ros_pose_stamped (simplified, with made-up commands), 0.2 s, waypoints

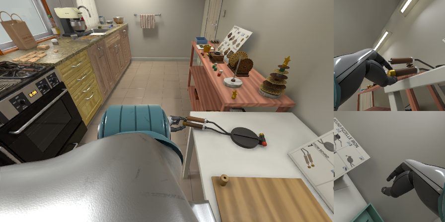R 624 -240 290, 49 11 -87, 84 19 50, 12, tips 15 28 124, 15 67 126, 6 44 74. L 285 602 24, 97 10 -23, -18 -33 -93, 13, tips 15 -27 124, 16 -64 125, 6 -45 63. Base. Head 80 39. Camera 96 85 543, 14 77 -62, 98 -18 0
right_pose: {position: {x: 0.6242, y: -0.2402, z: 0.2900}, orientation: {x: 0.601, y: 0.756, z: 0.202, w: 0.161}}
right_gripper: {position: 0.0122}
right_thumb: {thumb_x: 0.0149, thumb_y: 0.0281, thumb_z: 0.1241}
right_index: {index_x: 0.0150, index_y: 0.0671, index_z: 0.1260}
right_middle: {middle_x: 0.0061, middle_y: 0.0435, middle_z: 0.0741}
left_pose: {position: {x: 0.2845, y: 0.6023, z: 0.0238}, orientation: {x: -0.655, y: 0.428, z: -0.483, w: 0.392}}
left_gripper: {position: 0.0128}
left_thumb: {thumb_x: 0.0146, thumb_y: -0.0267, thumb_z: 0.1244}
left_index: {index_x: 0.0156, index_y: -0.0638, index_z: 0.1250}
left_middle: {middle_x: 0.0065, middle_y: -0.0453, middle_z: 0.0629}
base: {forward: 0.0000, left: 0.0000, turn_left: 0.000}
head: {pan: 1.390, tilt: 0.674}

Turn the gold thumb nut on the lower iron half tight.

right_pose: {position: {x: 0.6240, y: -0.2407, z: 0.2900}, orientation: {x: 0.601, y: 0.756, z: 0.202, w: 0.161}}
right_gripper: {position: 0.0123}
right_thumb: {thumb_x: 0.0149, thumb_y: 0.0280, thumb_z: 0.1248}
right_index: {index_x: 0.0156, index_y: 0.0668, index_z: 0.1260}
right_middle: {middle_x: 0.0060, middle_y: 0.0439, middle_z: 0.0740}
left_pose: {position: {x: 0.2852, y: 0.6034, z: 0.0252}, orientation: {x: -0.748, y: 0.373, z: -0.491, w: 0.245}}
left_gripper: {position: 0.0198}
left_thumb: {thumb_x: 0.0151, thumb_y: -0.0222, thumb_z: 0.1244}
left_index: {index_x: 0.0151, index_y: -0.0703, index_z: 0.1250}
left_middle: {middle_x: 0.0065, middle_y: -0.0443, middle_z: 0.0654}
base: {forward: 0.0002, left: -0.0001, turn_left: 0.000}
head: {pan: 1.389, tilt: 0.675}
